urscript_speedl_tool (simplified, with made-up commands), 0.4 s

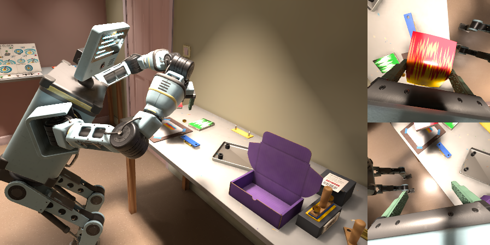R -15 375 1000, -9 88 46, 98 -1 19, 110. L -46 454 1342, -1 100 0, -98 -1 -20, 100. Base. Camera 700, 2 40 91, 100 -5 0

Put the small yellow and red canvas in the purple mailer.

right: speedl(in_tool([0.000, 0.000, 0.000, 0.00, 0.00, 0.00]), a=5)
right: rq_move(0)
left: speedl(in_tool([0.000, 0.000, 0.000, 0.00, 0.00, 0.00]), a=5)
left: rq_move(35)
set_base([0.033, -0.161, 0.101])
